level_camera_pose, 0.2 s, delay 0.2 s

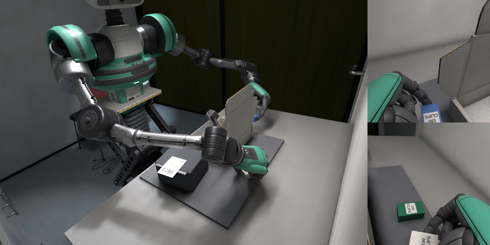R 138 430 478, -1 91 41, 100 -3 9, 15, tips 15 24 124, 15 63 125, 7 44 72, -10 40 64, -21 39 58. L 225 388 726, -43 79 -45, -68 5 73, 28, tips 15 -16 124, 15 -73 125, 6 -45 63, -10 -42 56, -22 -41 51. Base. Camera 1321, -5 47 88, 99 11 0
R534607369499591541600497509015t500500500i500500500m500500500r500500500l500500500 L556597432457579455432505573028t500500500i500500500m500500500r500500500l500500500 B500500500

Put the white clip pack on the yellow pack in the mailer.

R535601368499591541600496509000t501514497i502487496m500500496r500500496l501501496 L540591431472579445414504550012t501486498i501513498l501501501
